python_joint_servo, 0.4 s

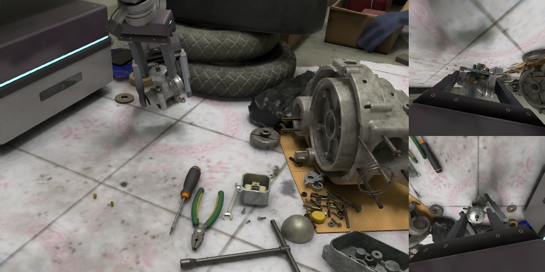R joints -21 60 90 43 28 61, 455 57 174, 1 35 -94, -98 -20 -9, 54. L joints 10 85 109 128 66 152, 464 71 108, 57 -63 -53, 81 55 22, 94. Torso joints 41. Camera 986 -717 598, -40 75 -53, 87 49 3
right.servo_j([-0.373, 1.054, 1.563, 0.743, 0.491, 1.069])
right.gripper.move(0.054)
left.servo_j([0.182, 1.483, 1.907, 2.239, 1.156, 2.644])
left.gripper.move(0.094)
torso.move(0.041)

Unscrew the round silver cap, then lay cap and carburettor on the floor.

right.servo_j([-0.373, 1.051, 1.572, 0.760, 0.482, 1.964])
left.servo_j([0.183, 1.482, 1.910, 2.238, 1.158, 2.643])
left.gripper.move(0.084)
